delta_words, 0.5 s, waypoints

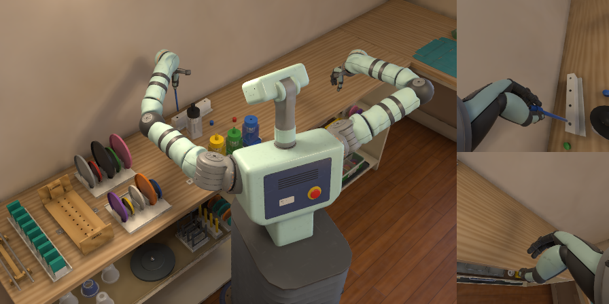R 452 1159 1661, 0 100 1, -23 -1 97, 30, tips 13 18 104, 20 61 105, 6 61 105. L -219 1141 1639, 0 100 0, 3 0 -100, 8, tips 13 -28 105, 20 -47 105, 5 -49 106. Base. Camera 1361, 0 68 73, 100 0 0

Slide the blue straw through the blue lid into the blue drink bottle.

R close 1t500500500i500500500m500501500 L right 48 up 104 near 15 tipaway 0 close 8t501490497i499503499m500505498
